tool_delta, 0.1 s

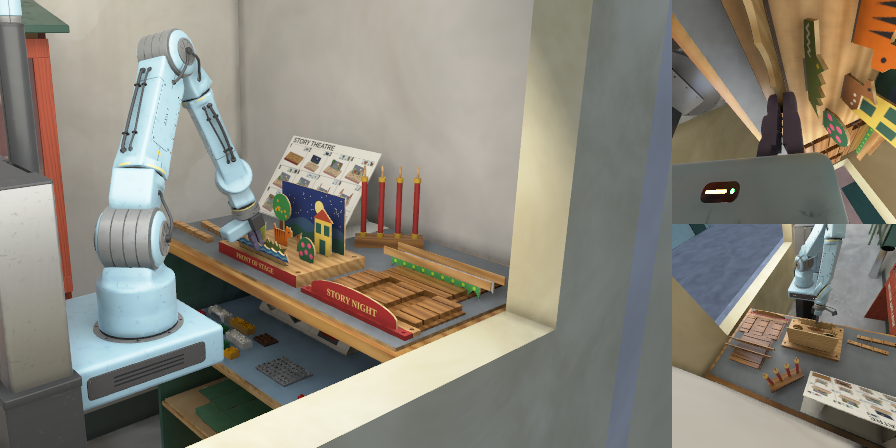R -187 531 1631, 27 93 24, 71 -36 61, 3. Camera 603, 0 28 96, 100 -1 0

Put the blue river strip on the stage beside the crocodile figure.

R500503501512500500497
